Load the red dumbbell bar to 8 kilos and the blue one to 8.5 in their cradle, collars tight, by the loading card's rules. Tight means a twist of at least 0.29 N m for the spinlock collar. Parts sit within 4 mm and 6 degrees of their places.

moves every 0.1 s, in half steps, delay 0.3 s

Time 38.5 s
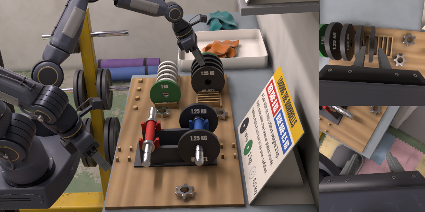C529 R450697534537590523553500415069e358618542 L529713711544590498495500400029e431631702

L523554498
L521548498
L515538499
L507520501
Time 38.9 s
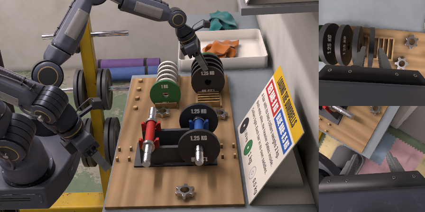C529 R450697534537590523553500415069e358618542 L532719711544590498495500400029e435634703

hold
L498500501
L497502499500500500478
hold
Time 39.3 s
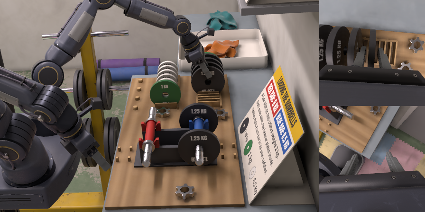C529 R450697534537590523553500415069e358618542 L535726711544590498495500400029e440639703

hold
hold
hold
hold
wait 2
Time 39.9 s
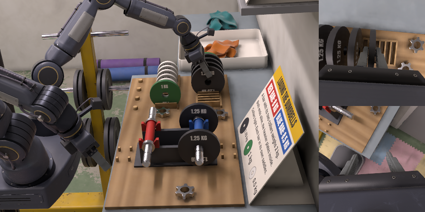C529 R450697534537590523553500415069e358618542 L535726711544590498495500400018e440639703

L499488498
L499472498
L499446498
L496420497
L485402487
L470406475
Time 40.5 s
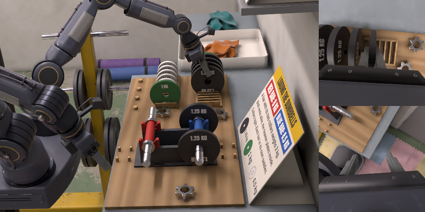C529 R450697534537590523553500415069e358618542 L535724711542591498495500400013e440638703

L449424454
L429446437
L417456427
L415458426
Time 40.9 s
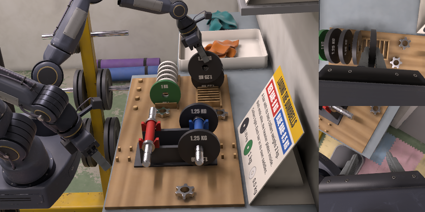C529 R450697534537590523553500415069e357618542 L532707707543590498495500400013e434632700

L414468424
L417480425
L413500422
L414518424
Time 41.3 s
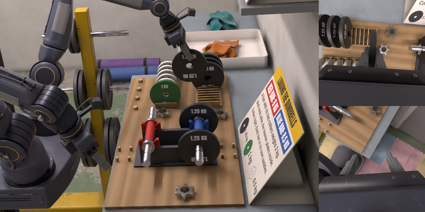C529 R450697534537590523553500415069e358618542 L516699693543590498495500400013e418621696

L418536429
L421546430
L426550436
L435550440
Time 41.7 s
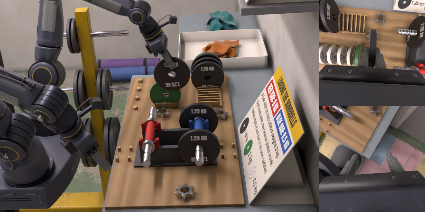C529 R450697534537590523553500415069e358618542 L499701678544590498495500400013e405617694

L453548450
L470548457
L483542466
L490536471
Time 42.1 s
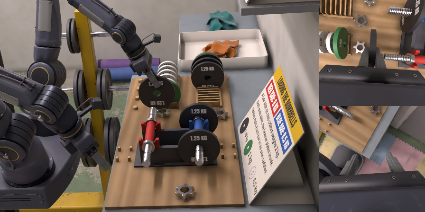C529 R450697534537590523553500415069e358618542 L485712665544590498495500400013e401616693

L495520485
L496506495
hold
hold
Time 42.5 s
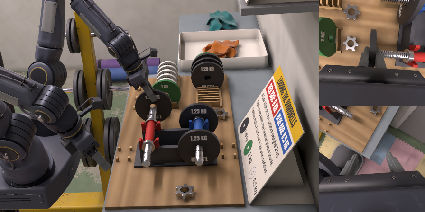C529 R450697534537590523553500415069e358618542 L483721658544590498495500400013e408616690

L497494495
L497494488
L495494480
L493496477
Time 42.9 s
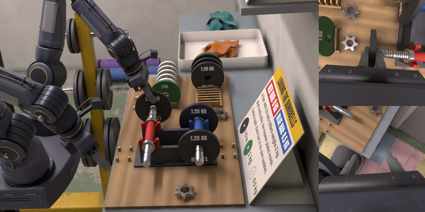C529 R450697534537590523553500415069e358618542 L483722658543590498495500400013e409616689

L494496465
L495496453499500498500
L494496443
L493496436
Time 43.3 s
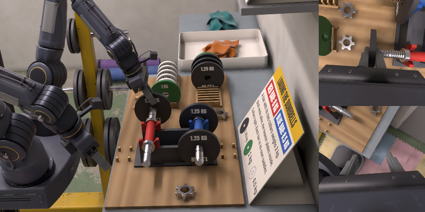C529 R450697534537590523553500415069e358618542 L482722654543590498495500400013e410616688

L493494436e521504479
L494496443
L493496454
L495504467500500500510
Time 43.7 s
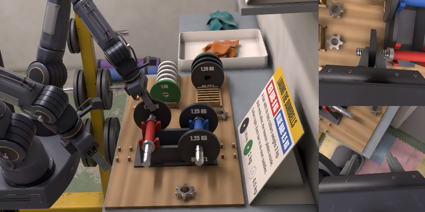C529 R450697534537590523553500415069e358618542 L482722644544590498495500400013e414616683

L497502484500500500506
hold
L497500499
hold
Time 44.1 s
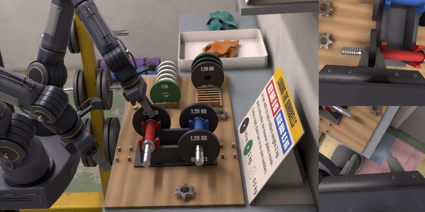C529 R450697534537590523553500415069e358618542 L481722634543590498495500400013e419617679

hold
hold
hold
hold
hold
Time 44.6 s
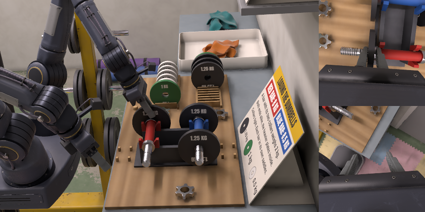C529 R450697534537590523553500415069e358618542 L481722633544590498495500400019e419617678

hold
L499504503
hold
L497504504
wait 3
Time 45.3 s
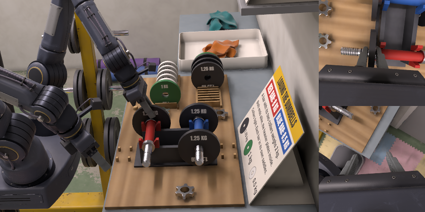C529 R450697534537590523553500415069e358618542 L481722633543590498495500400019e419617678

L498476501
L498448501
L499422503
L503412510500500500510
L519430540
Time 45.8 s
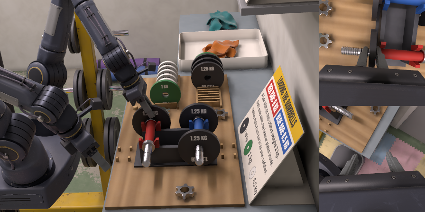C529 R450697534537590523553500415069e358618542 L481720634543590498495500400019e418616679

L540462576
L558494605
L565508620
L564516622
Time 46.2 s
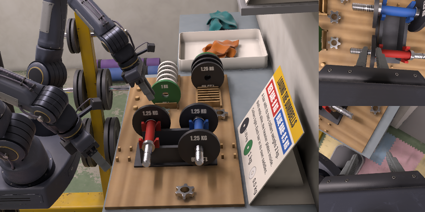C529 R450697534537590524553500415069e358618542 L483704637544590498495500400028e409615686

L565518624
L565518620
L568516625
L565516624
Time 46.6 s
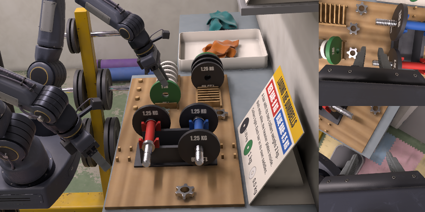C529 R450697534537590524553500415069e358618542 L494704656543590498495500400029e408616691

L565516624
L563516620
L565516620
L561516615
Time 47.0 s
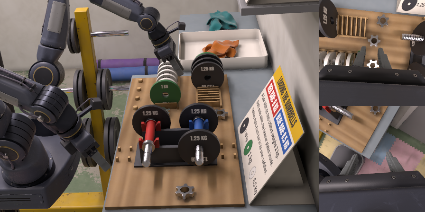C529 R450697534537590524553500415069e358618542 L508707681543590498495500400029e415620695

L555514602
L540512578
L526512549
L511508523
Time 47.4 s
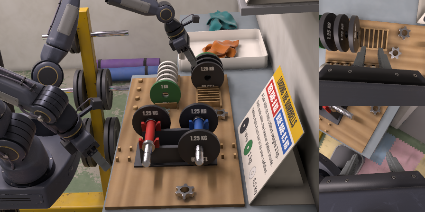C529 R450697534537590523553500415069e358618542 L521710706543590498495500400029e426628703

hold
L498500501
hold
hold
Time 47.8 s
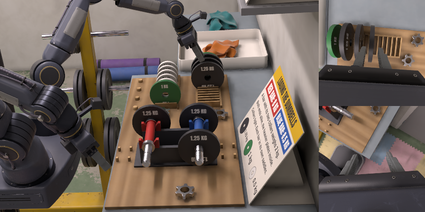C529 R450697534537590523553500415069e358618542 L529713721543590498495500400029e432634707

hold
L498500496
L498498496
hold
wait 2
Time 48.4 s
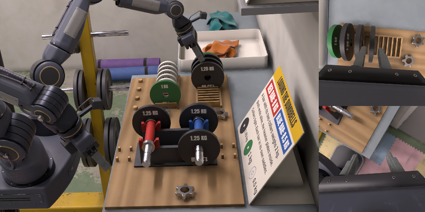C529 R450697534537590523553500415069e358618542 L529713721543590498495500400029e432634707

L506516499
L514532497
L521550498
L524554499
L520548499
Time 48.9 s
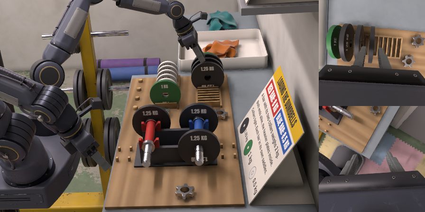C529 R450697534537590523553500415069e358618542 L530715721543590498495500400029e432635707

L515536499
L508520498
hold
hold
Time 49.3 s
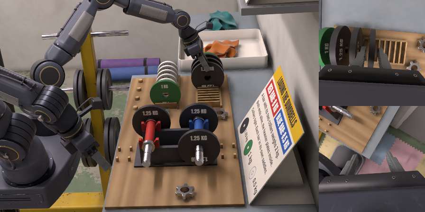C529 R450697534537590523553500415069e358618542 L535724721543590498495500400029e439640708

L497500499499502498478
hold
L498500501500500500500
L497500499
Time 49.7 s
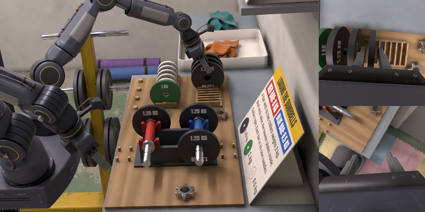C529 R450697534537590523553500415069e358618542 L536726720543590498495500400029e440642708

hold
hold
hold
hold
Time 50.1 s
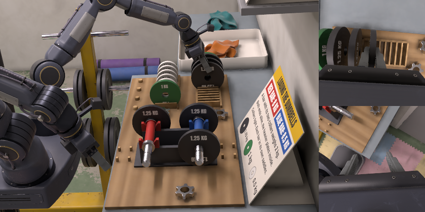C529 R450697534537590523553500415069e358618542 L536726721544590498495500400013e440642708

L497488499
L497474499
L497446499
L500420496
L490404480
L482410458
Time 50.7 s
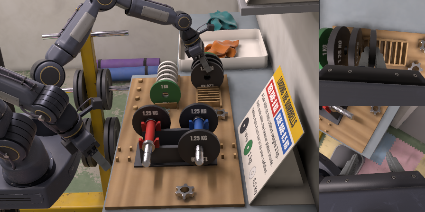C529 R450697534537590523553500415069e358618542 L536724721542591497495500400013e440642708

L471432427
L461458403
L457470390
L455468386
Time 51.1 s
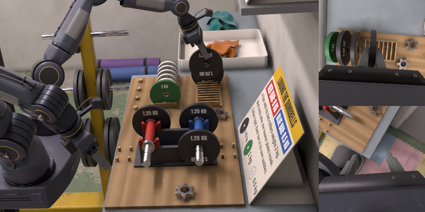C529 R450697534537590523553500415069e357618542 L534709717543590498495500400013e435635705

L455470391
L455472391
L455472391
L456472388
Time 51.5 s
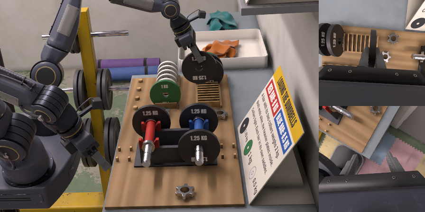C529 R450697534537590523553500415069e358618542 L526702693543590498495500400013e427626697

L458472391
L455472391
L455472391
L456472392e490492480
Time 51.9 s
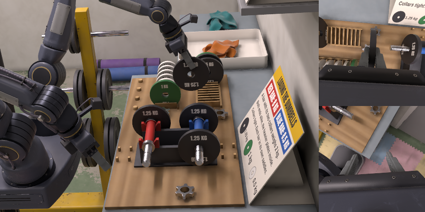C529 R450697534537590523553500415069e358618542 L517698671543590498495500400013e420620691

L455476391
L455482391
L455490391
L454496389
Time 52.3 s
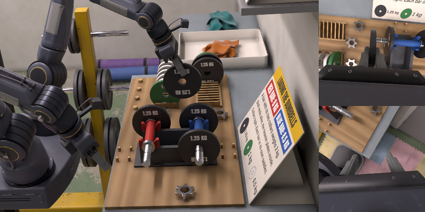C529 R450697534537590523553500415069e358618542 L509693649543590498495500400013e417617685

L455500391
L456502392
L455504391
L454504389
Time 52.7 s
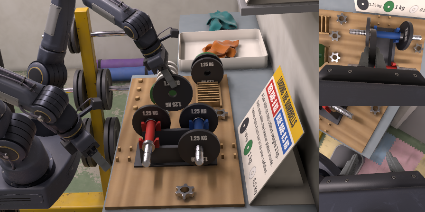C529 R450697534537590523553500415069e358618542 L501692628543590498495500400013e419617678

L454502387
L456502392
L455504391
L456504392
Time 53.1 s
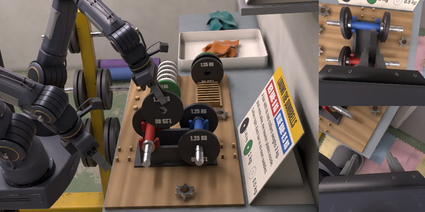C529 R450697534537590523553500415069e358618542 L492694603543590498495500400013e422617666

L454504393
L455510395
L466540421
L477574453
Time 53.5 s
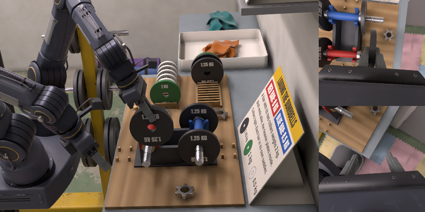C529 R450697534537590523553500415069e358618542 L483696580543590498495500400013e424620650

L491594487
L495592504e518522473
L498572519
L498552523
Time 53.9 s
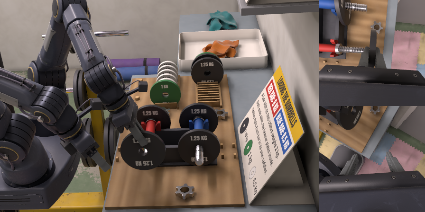C529 R450697534537590523553500415069e358618542 L478707565544590498495500400013e425625635

L498520519
hold
L497494504
hold
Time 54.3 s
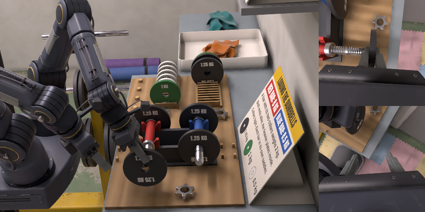C529 R450697534537590524553501415069e358618542 L478721567544590498495500400013e428629631

hold
hold
L498494505
hold
L498494505
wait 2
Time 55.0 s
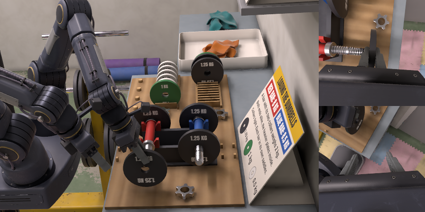C529 R450697534537590524553501415069e358618542 L478722568543590498495500400013e428629631

hold
L497492504
L499490503
L499490507
L498492510499500498500
L497494517
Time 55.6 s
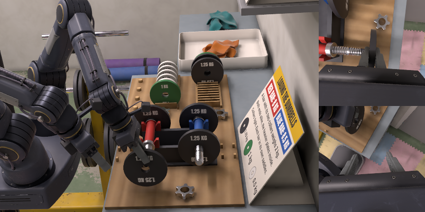C529 R450697534537590524553501415069e358618542 L478722568543590498495500400013e428629632

L498494523
L498494537
L499494547
L498494559
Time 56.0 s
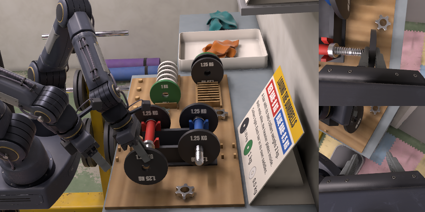C529 R450697534537590524553501415069e358618542 L478722570544590498495500400013e428628633

L499494565
L499494567
L500494560
L499496547
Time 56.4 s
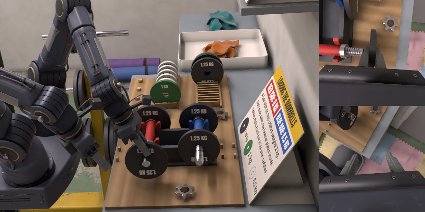C529 R450697534537590524553501415069e358618542 L479722578544590497495500400013e427625639

L500502536500498500510
L498502519500500500506
hold
hold
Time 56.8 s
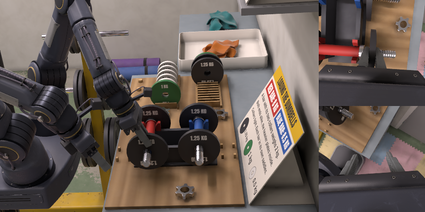C529 R450697534537590524553501415069e358618542 L479722590544590498495500400013e426621647

hold
hold
hold
hold
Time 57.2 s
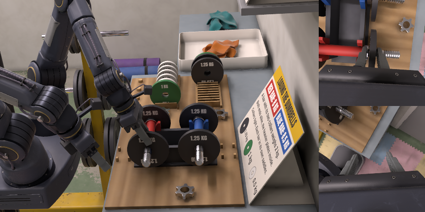C529 R450697534537590524553500415069e358618542 L479721592544590497495500400023e425621648

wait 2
L499478503
L499452503
L497424504
L499416512500498500510
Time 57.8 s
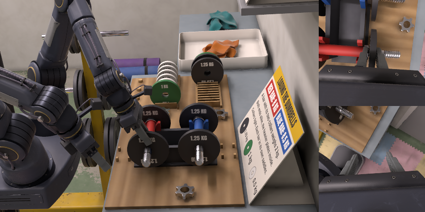C529 R450697534537590524553501415069e358618542 L479722592544590498495500400019e425621648

L512428539
L524454573500500500500
L537480602
L541500620
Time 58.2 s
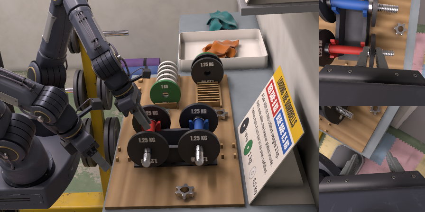C529 R450697534537590524553501415069e358618542 L479708593544590498495500400019e422618655

L543512624
L544512626
L544510626
L544510626
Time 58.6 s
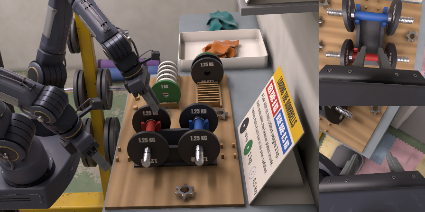C529 R450697534537590524553501415069e358618542 L487703614544590497495500400029e418616669

L543512624
L544512626
L543512624
L544510626
